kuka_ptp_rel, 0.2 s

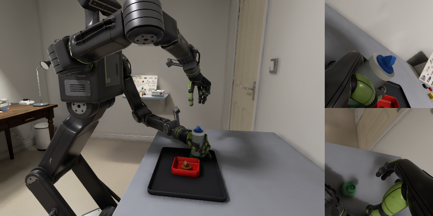R joints 106 25 -106 103 85 -45 28, 476 24 207, 2 -2 -100, 58 82 -1, 65, tips 15 7 124, 24 87 125, 6 88 125, -10 41 66, -22 40 59. L joints 20 7 -49 84 16 -9 88, 490 -149 62, 10 -98 -15, -99 -10 0, 2, tips 12 -30 122, 17 -49 123, 4 -46 121, -13 -48 122, -28 -85 110. Torso joints 443. Base. Camera 435 -788 345, -13 97 -20, 99 14 0

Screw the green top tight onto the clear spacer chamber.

R: PTP_REL {A1 -7.70, A2 -1.22, A3 5.49, A4 -7.05, A5 11.99, A6 -1.47, A7 -28.86}
R: GRIP(65.6)
L: PTP_REL {A1 -0.01, A2 0.00, A3 0.03, A4 0.10, A5 -0.01, A6 -0.10, A7 0.00}
L: GRIP(0.0)
